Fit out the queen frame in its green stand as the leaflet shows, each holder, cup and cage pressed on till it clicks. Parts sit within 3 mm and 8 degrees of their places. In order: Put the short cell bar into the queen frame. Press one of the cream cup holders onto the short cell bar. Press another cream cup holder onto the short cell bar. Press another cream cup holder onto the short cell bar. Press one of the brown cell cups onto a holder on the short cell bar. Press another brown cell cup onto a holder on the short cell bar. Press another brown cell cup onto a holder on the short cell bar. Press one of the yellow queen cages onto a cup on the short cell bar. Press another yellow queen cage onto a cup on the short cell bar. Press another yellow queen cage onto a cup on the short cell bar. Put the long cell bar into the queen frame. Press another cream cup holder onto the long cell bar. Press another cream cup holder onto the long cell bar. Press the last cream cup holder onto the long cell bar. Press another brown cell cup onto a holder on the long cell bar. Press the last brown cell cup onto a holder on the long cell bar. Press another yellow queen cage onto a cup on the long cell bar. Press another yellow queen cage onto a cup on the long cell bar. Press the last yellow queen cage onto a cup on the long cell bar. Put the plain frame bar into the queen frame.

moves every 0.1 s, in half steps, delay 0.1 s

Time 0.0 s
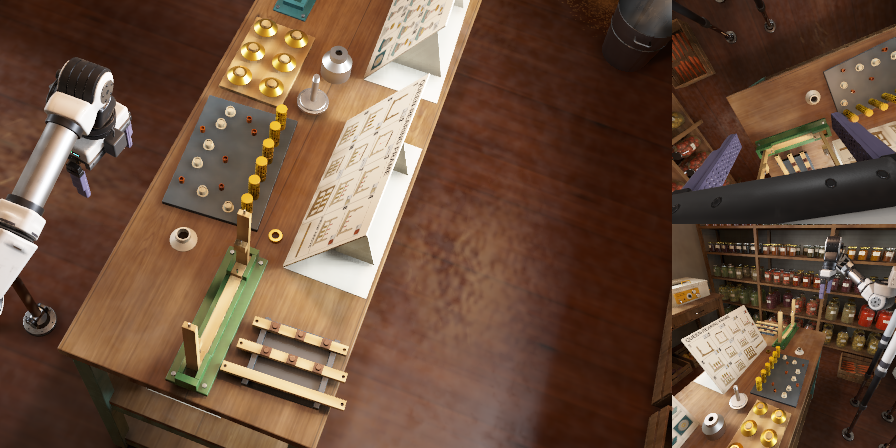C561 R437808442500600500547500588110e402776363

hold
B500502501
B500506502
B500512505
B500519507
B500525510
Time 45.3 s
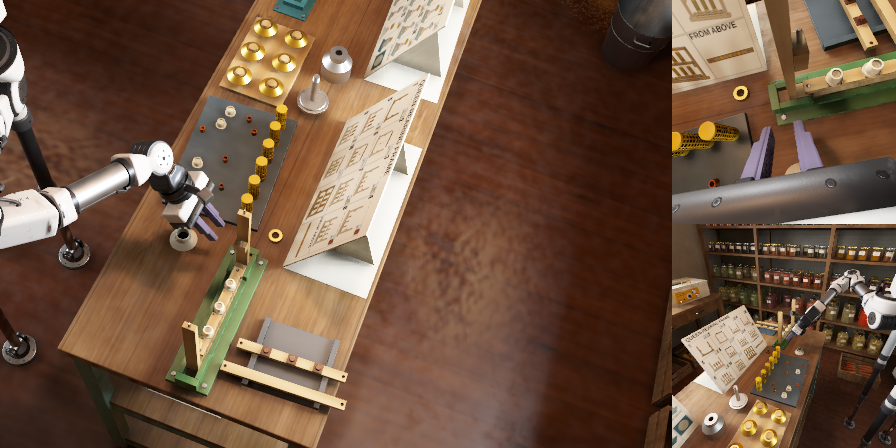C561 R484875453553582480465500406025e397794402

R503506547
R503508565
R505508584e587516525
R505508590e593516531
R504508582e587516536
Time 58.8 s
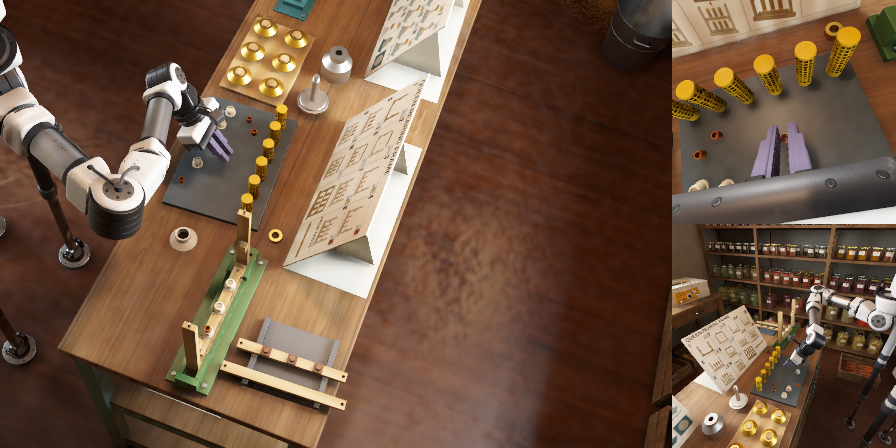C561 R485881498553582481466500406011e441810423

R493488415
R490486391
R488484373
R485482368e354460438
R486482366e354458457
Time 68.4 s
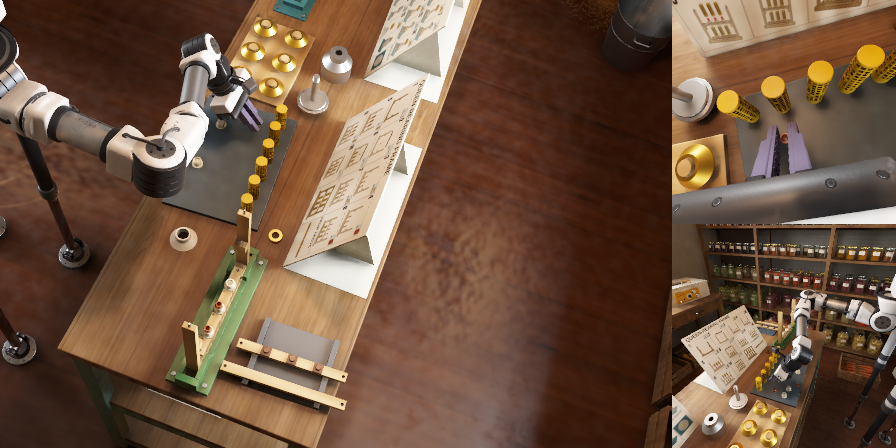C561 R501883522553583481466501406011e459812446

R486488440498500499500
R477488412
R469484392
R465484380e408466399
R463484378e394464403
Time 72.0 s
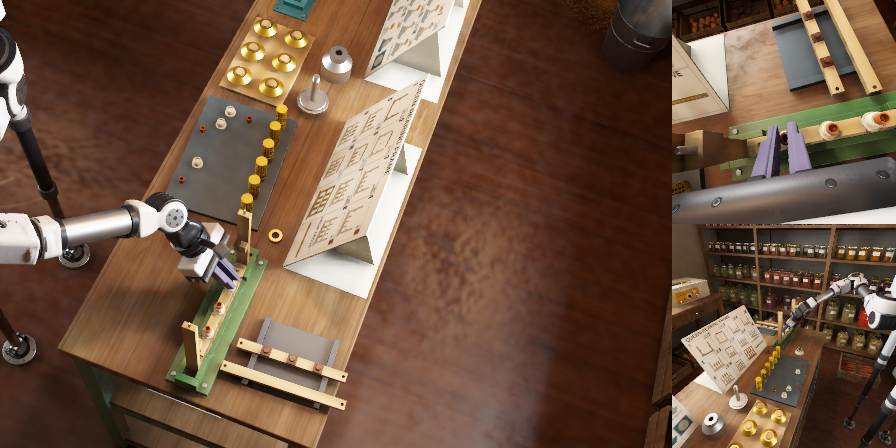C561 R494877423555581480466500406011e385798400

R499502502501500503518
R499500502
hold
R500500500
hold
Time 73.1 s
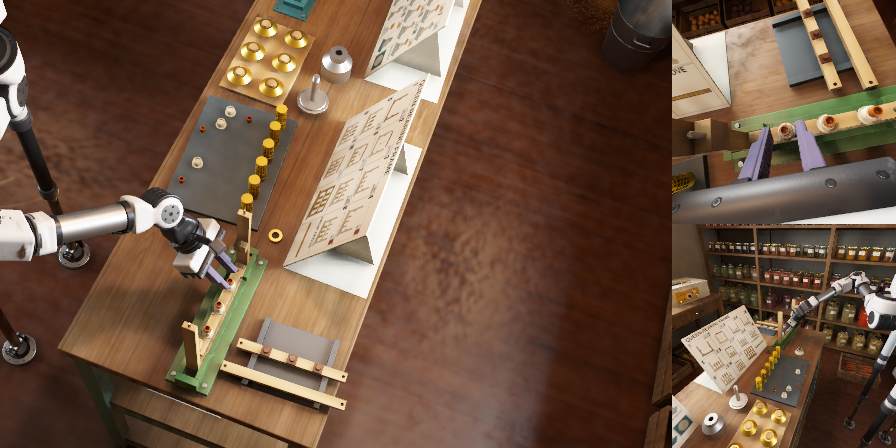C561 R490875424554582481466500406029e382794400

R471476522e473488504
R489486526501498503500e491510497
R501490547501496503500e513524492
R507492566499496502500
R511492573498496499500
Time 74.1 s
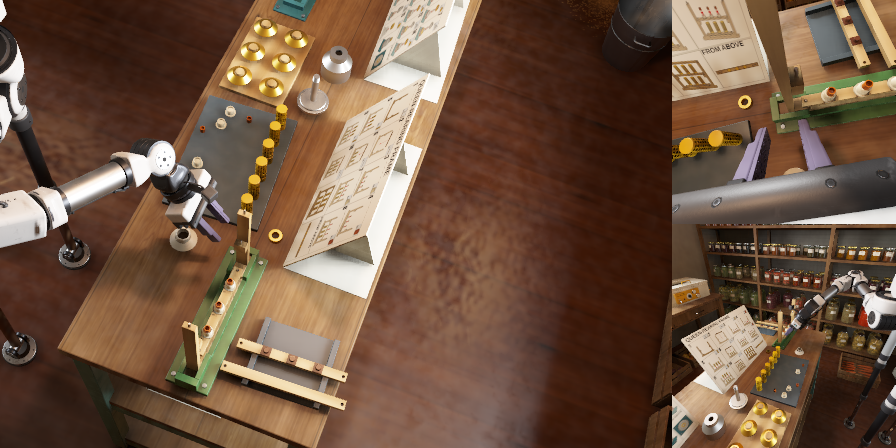C561 R486867448554582483469500405036e389794401

R527490583500496500500e584492520
R533490577500496500500e585494524
R531492557502496501500
R527498539
R523512525
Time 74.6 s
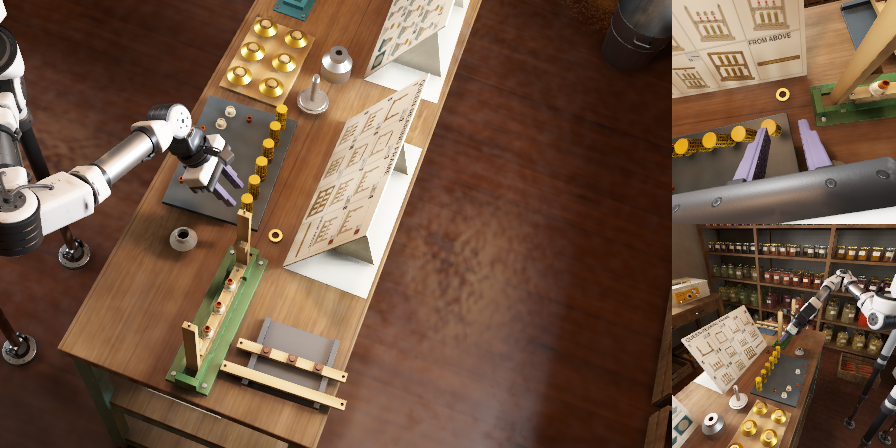C561 R493864468554583485473500404036e411793407

R519526519500498500500
R511532510
R505530504
R502518501
R500508500
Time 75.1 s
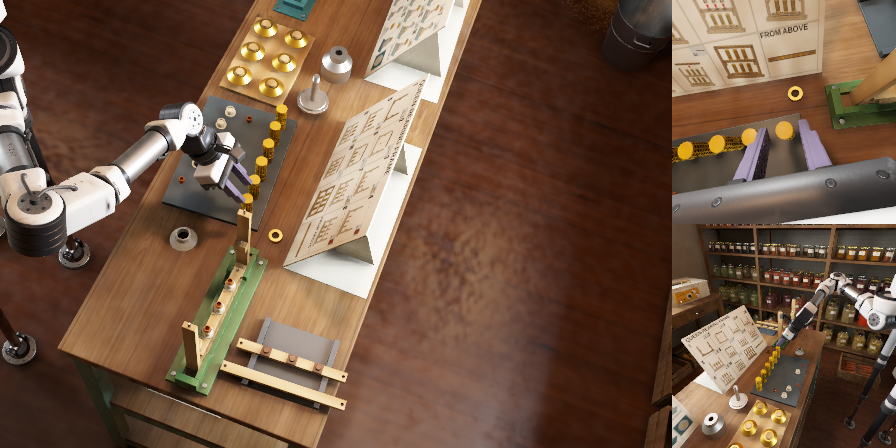C561 R497870471554583485474500404036e416797408

hold
hold
hold
R511514499
R520532498
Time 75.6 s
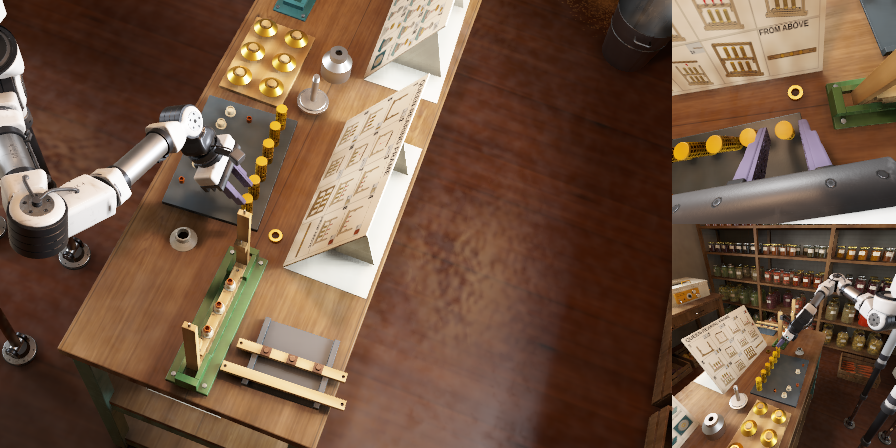C561 R498872471554583486474500404036e417799408

R515548499
R504554499e513530500
R500546500e509524499
R500532500
R500518500
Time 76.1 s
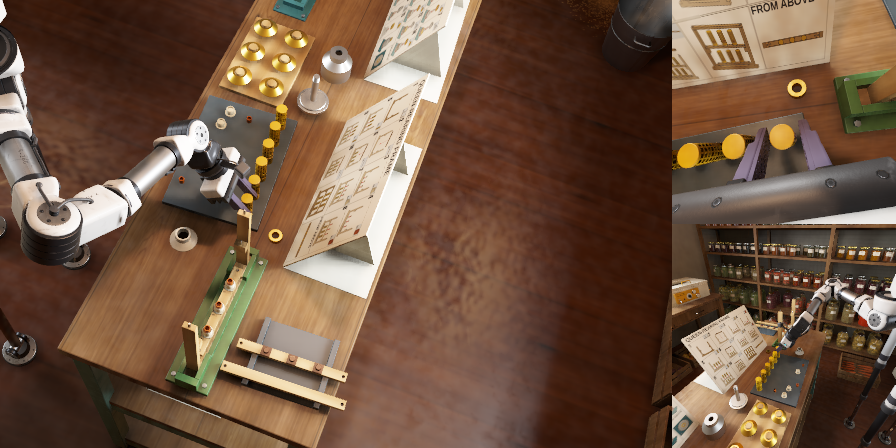C561 R500884471554583486474500404036e421806409

hold
hold
R498498499498500499480
hold
R500500500
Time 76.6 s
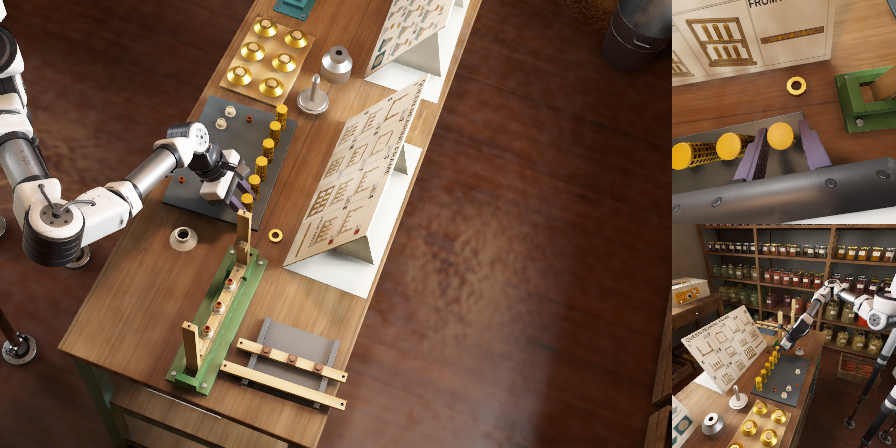C561 R499885471555582485474500404036e421806409

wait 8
R501500498
hold
hold
hold
R500478500
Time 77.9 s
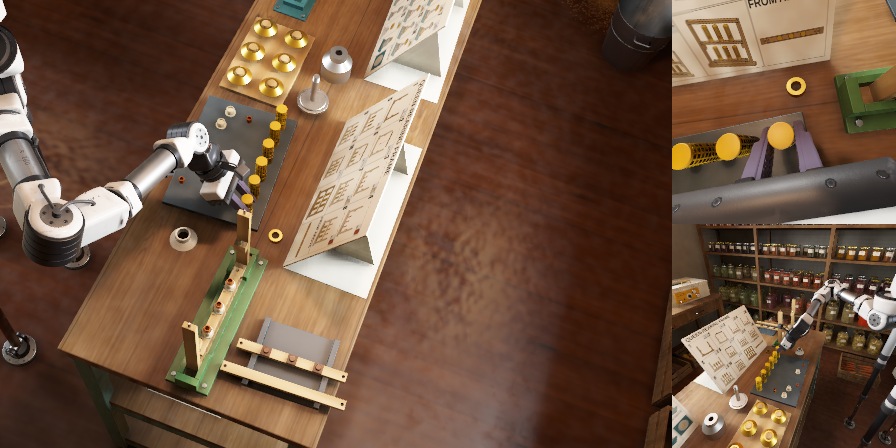C561 R500885471554583485474500404024e421806409

R498456499
R492450491
R487456483
R481472476
R476486471500502500500e458480486
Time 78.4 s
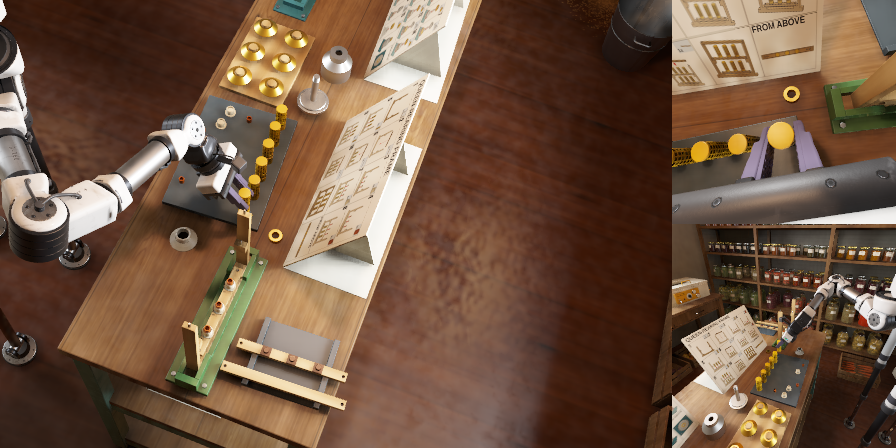C561 R497874468555582485474500403024e414799407

R466490450e435480480
R457486428500502500500e407478475
R452480406500502500500e383474477
R452478393500504500500e374472485
R456478386e375474494
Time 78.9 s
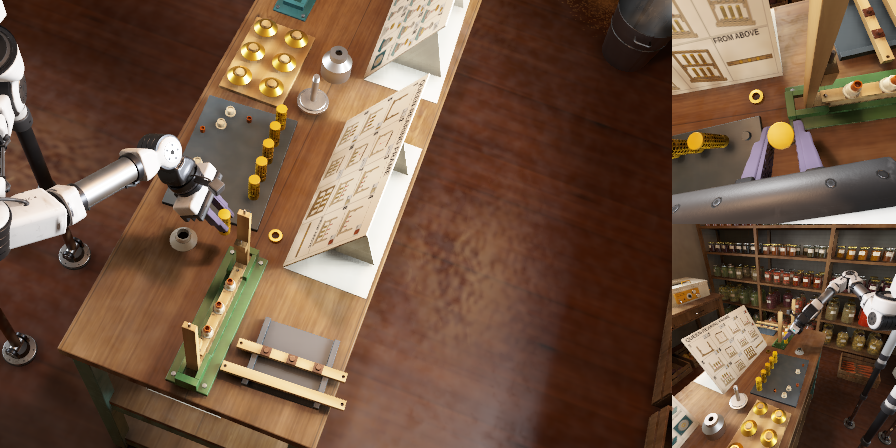C561 R487870450554582484472500404024e396794402

R461478385500504500500e387474504
R466480383500504500500e395500505
R470480382500504500500e406518504
R470480389
R473480400500504500500
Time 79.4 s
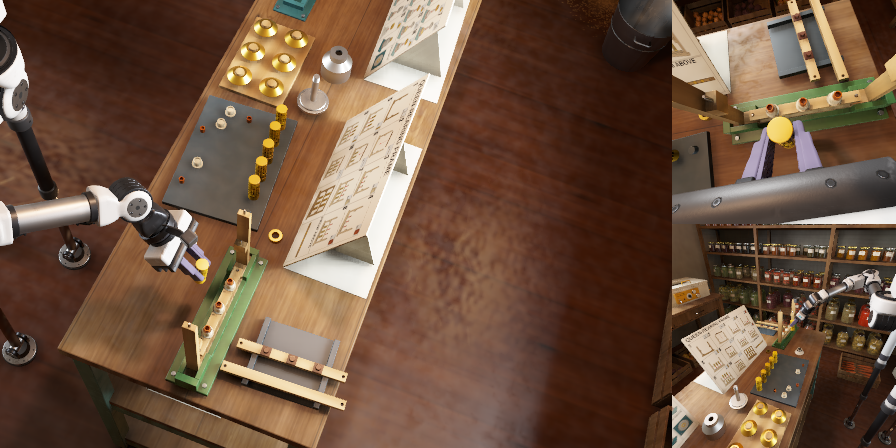C561 R478865420554582482469500405024e366792402

R477484418
R483488437500502500500
R496494456500502500500
R510500472
R531508477
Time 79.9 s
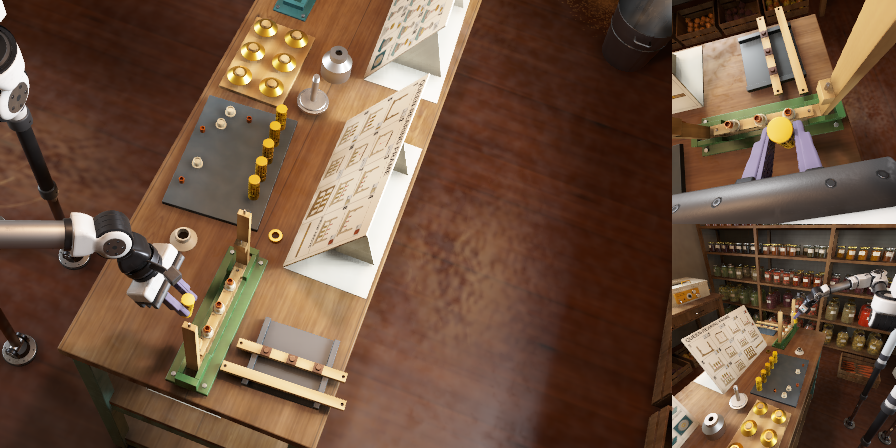C561 R474862402554582482467501406024e356792404

R548512476
R546514482
R531512489
R515506494
R505502497
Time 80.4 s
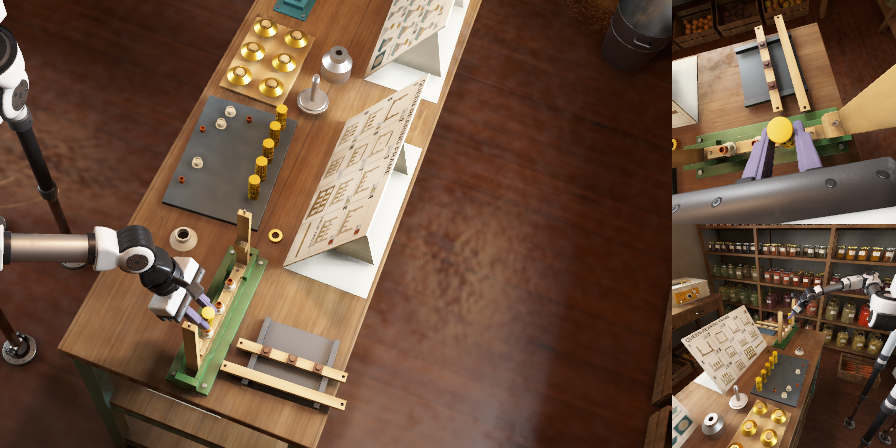C561 R484865397554582482467501406024e365795401

hold
hold
hold
R498500499496500492500
R497500501494500485500
R497500503495500484500
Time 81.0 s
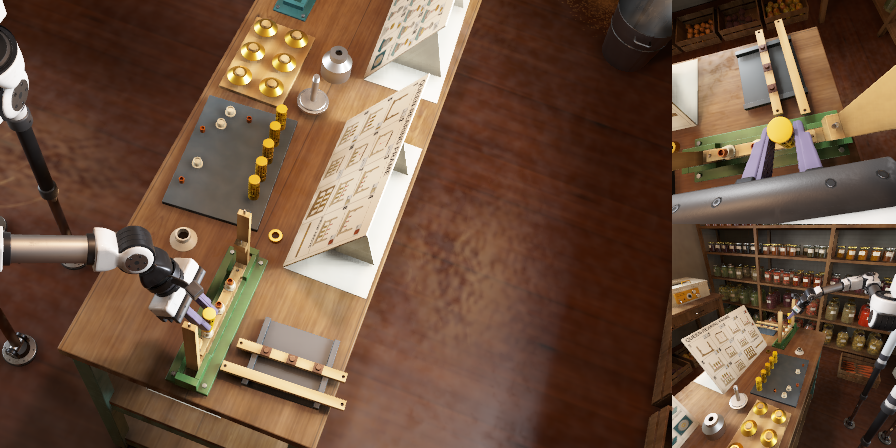C561 R484865397558579480467500406024e363797401

R497500501496500486500
Re485506501
R500500500499500497500
hold
hold
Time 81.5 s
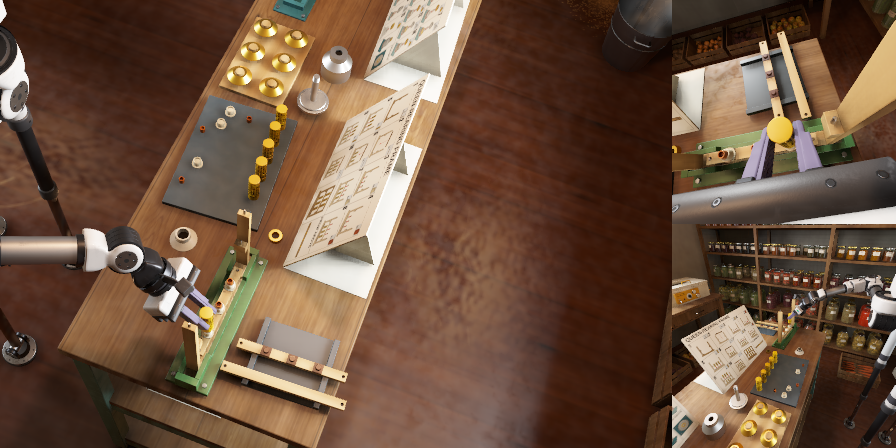C561 R484865397563575478466500406024e360799401

hold
R499508502
R501516503
R502518501
R501516498
R500518500
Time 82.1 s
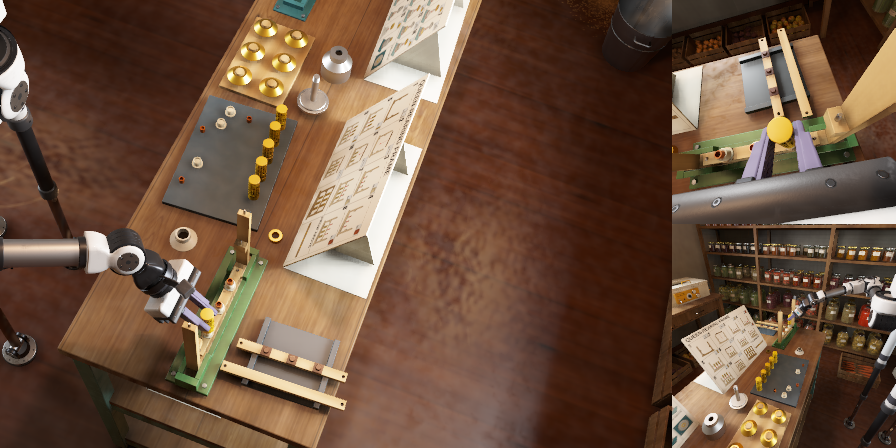C561 R484868398563575478466501406024e360802401

R499522502
R500526500
R500526500
R500526500
R498526499
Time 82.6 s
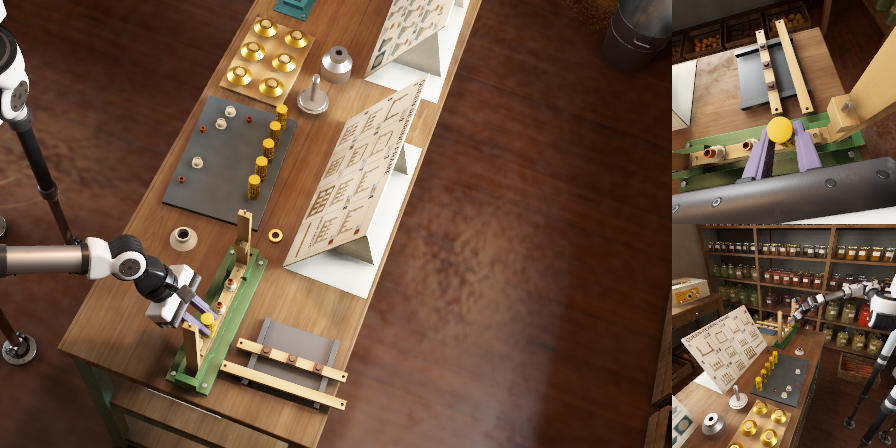C561 R484873398563574478467500406024e361806400

R498528499501500503500
hold
hold
R501514498e511492499
R501504498503500505512
R500500500
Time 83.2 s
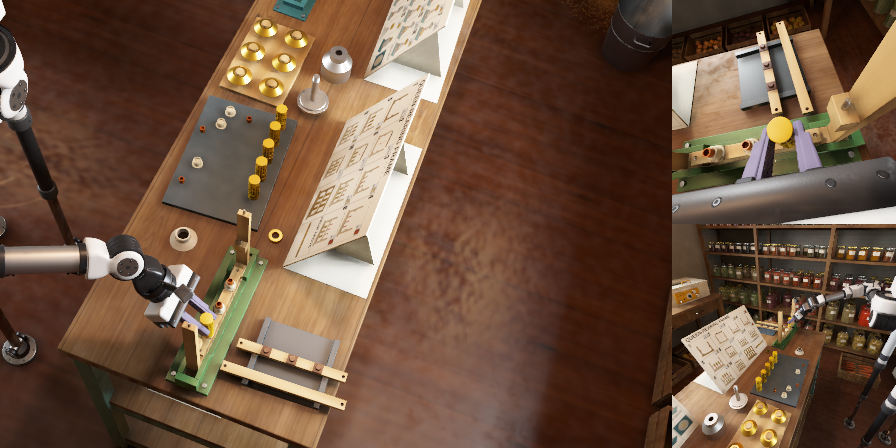C561 R484873398564574478467500406024e361806400

R500500500
hold
hold
hold
R496498501
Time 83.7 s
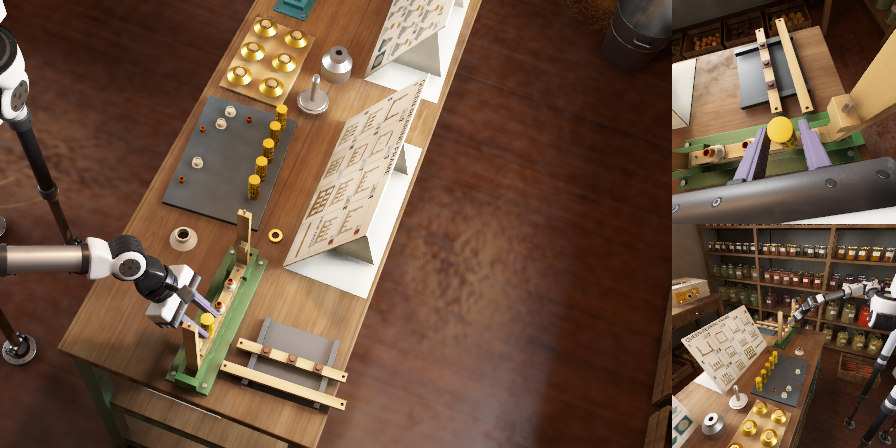C561 R484873398563575478467500406036e361805400

R481488506
R461476514
R445464524
R444460529e443462525
R463470534e464470518
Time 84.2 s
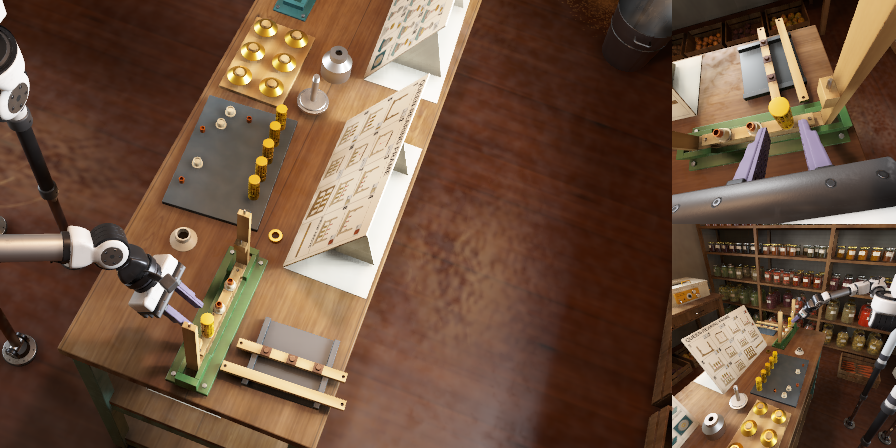C561 R475867401563575478467500406036e353801403

R487484538e489484507
R504496544
R516500552501500503500
R530498574501498504500
R539500598501498504500e577502478
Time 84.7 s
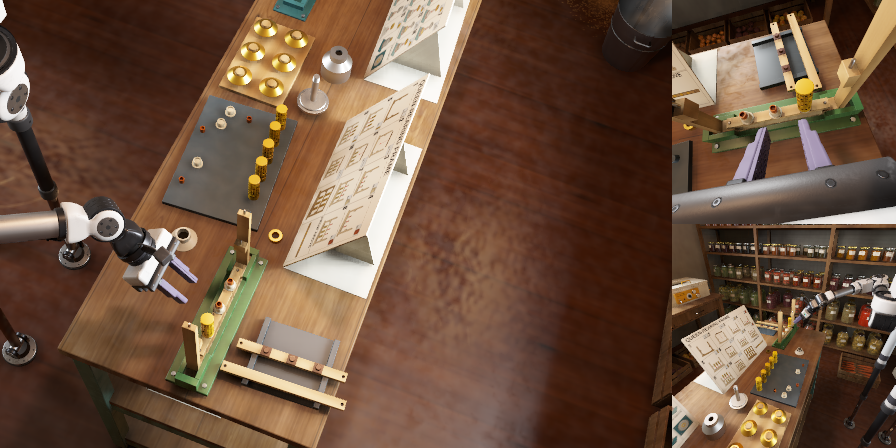C561 R475864416562576479467500405036e355798403

R542500607501498504500e594502479
R541500605503496505500e600500485
R535500590e588502490
R527500570501498503500e575500496
R520500553
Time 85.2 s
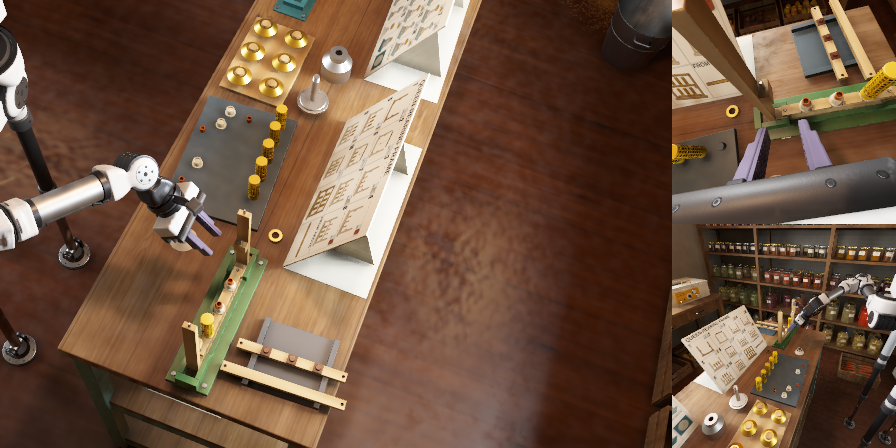C561 R484864441559578481469500405036e378798399

R518500546501498503500
R524500561501498503500
R531500582501498504500e595494511
R540500600503496505500e615494522
R542498607503496505500
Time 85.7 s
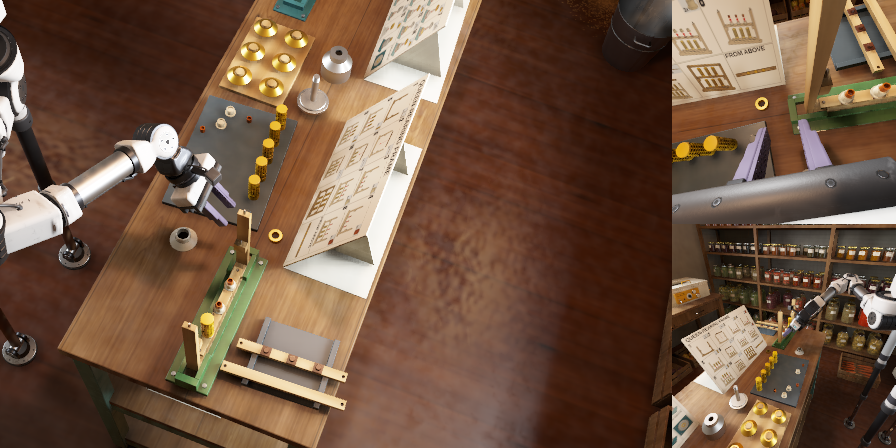C561 R490864457557580482471500404036e394798401

R536500599
R529500582501498503500
R522500558
R516500541
R514514534500498500500
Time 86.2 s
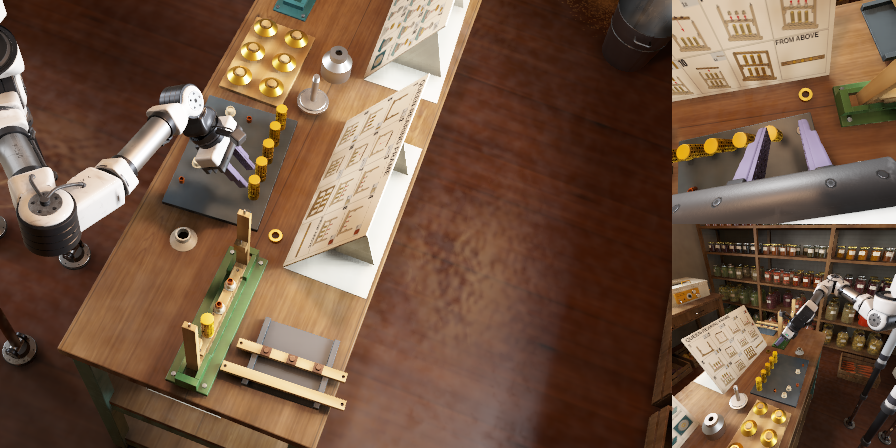C561 R498864478555582484473500404036e420799410

R514528534
R509534522
R503532510e515512507
R499520502
hold
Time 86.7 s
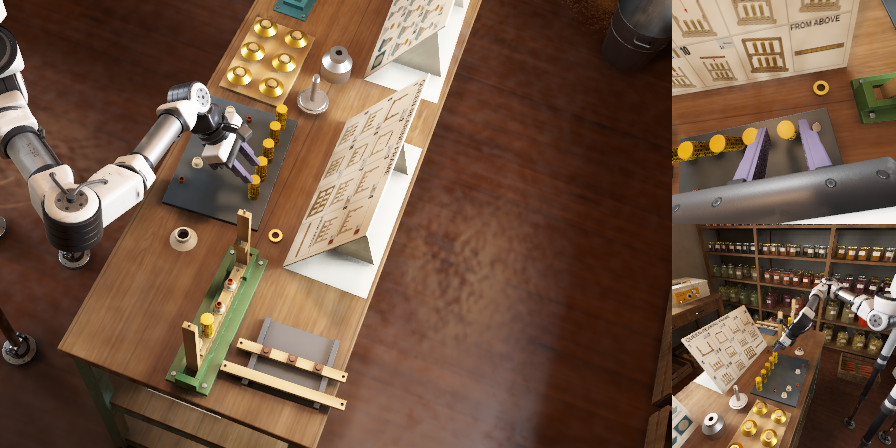C561 R500871484555582485474500404036e428802414

R500502500501500503500
hold
R500500500500500500500
hold
hold
